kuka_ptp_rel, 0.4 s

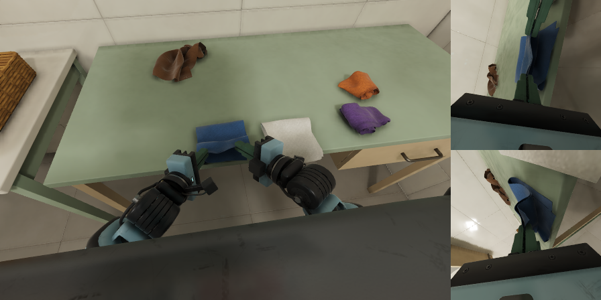R joints 20 15 -20 134 -160 51 -82, 457 -88 854, 77 53 -35, -42 1 -91, 2. L joints 34 19 -46 130 -9 -58 -49, 452 14 846, 80 -45 -40, -45 -1 -89, 2. Torso joints 393. Base. Head -8 58. Camera 187 -10 1282, 52 -7 -85, -14 -99 0

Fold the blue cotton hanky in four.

R: PTP_REL {A1 11.50, A2 -2.74, A3 1.53, A4 2.73, A5 3.97, A6 21.71, A7 7.98}
R: GRIP(0.0)
L: PTP_REL {A1 9.28, A2 -3.80, A3 3.65, A4 2.73, A5 13.21, A6 -17.66, A7 -0.73}
L: GRIP(0.0)
